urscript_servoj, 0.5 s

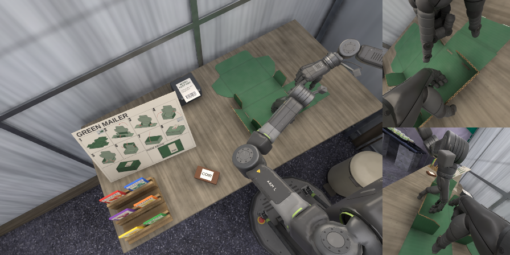R joints 63 46 -68 78 124 -61 -67, 493 -150 94, -4 33 -94, 14 94 32, 74, tips 15 -13 123, 15 109 122, 6 43 74, -10 41 66, -21 39 60. L joints 62 7 -75 84 48 -90 63, 436 -54 31, -38 4 -92, -92 12 38, 61, tips 15 -10 124, 21 -86 125, 4 -86 125, -13 -86 122, -28 -87 109. Torso joints 343. Base. Camera 178 430 1008, 39 -8 -92, -44 -89 -11
servoj([1.0919, 0.7990, -1.1925, 1.3664, 2.1575, -1.0707, -1.1741]) # right
rq_move(59) # right
set_thumb([0.015, -0.013, 0.123]) # right
set_index([0.015, 0.109, 0.122]) # right
set_middle([0.006, 0.043, 0.074]) # right
set_ring([-0.010, 0.041, 0.066]) # right
set_little([-0.021, 0.039, 0.060]) # right
servoj([1.0873, 0.1302, -1.3033, 1.4734, 0.8386, -1.5724, 1.1005]) # left
rq_move(94) # left
set_thumb([0.015, -0.010, 0.124]) # left
set_index([0.021, -0.086, 0.125]) # left
set_middle([0.004, -0.086, 0.125]) # left
set_ring([-0.013, -0.086, 0.122]) # left
set_little([-0.028, -0.087, 0.109]) # left
set_torso([0.343])
set_base([0.000, 0.000, 0.0000])

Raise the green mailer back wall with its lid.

servoj([1.0322, 0.7814, -1.1380, 1.2355, 2.3350, -1.0567, -1.0427]) # right
rq_move(63) # right
set_thumb([0.015, -0.012, 0.123]) # right
set_index([0.015, 0.107, 0.123]) # right
set_middle([0.006, 0.044, 0.074]) # right
servoj([1.0835, 0.1215, -1.3077, 1.4452, 0.8508, -1.5730, 1.0851]) # left
rq_move(80) # left
set_thumb([0.014, -0.011, 0.124]) # left
set_index([0.022, -0.099, 0.124]) # left
set_middle([0.004, -0.085, 0.126]) # left
set_little([-0.028, -0.088, 0.110]) # left
set_base([0.000, 0.000, -0.0001])
